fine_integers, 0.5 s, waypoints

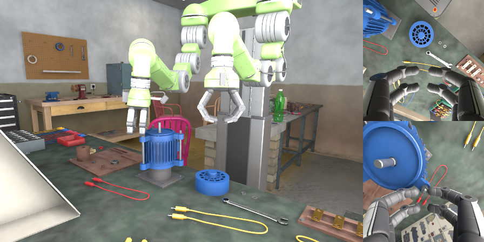R 609 -15 172, 6 -6 -100, 71 70 0, 15, tips 18 -16 130, 18 16 131, -18 15 130, -18 -15 130. L 522 239 231, 7 5 -100, -57 82 0, 16, tips 18 16 130, 18 -16 131, -18 -15 130, -18 15 131. Base. Camera 1076 573 356, -75 -64 -18, -65 76 1
60869,-1544,17198,11776,28261,-559,1513,1800,-1555,13027,1842,1558,13064,-1842,1488,13046,-1842,-1469,13024,52244,23852,23063,-9205,29179,331,1557,1806,1593,13039,1842,-1564,13054,-1842,-1519,13039,-1842,1520,13055,0,0,0

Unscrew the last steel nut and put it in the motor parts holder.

59003,-1829,17198,25468,17531,-1164,1483,1798,-1524,13120,1842,1609,13146,-1842,1444,12986,-1842,-1444,12979,52210,23761,23150,-9210,29174,326,1564,1805,1511,13051,1842,-1556,13061,-1842,-1508,13007,-1842,1543,13068,-67,-31,-2
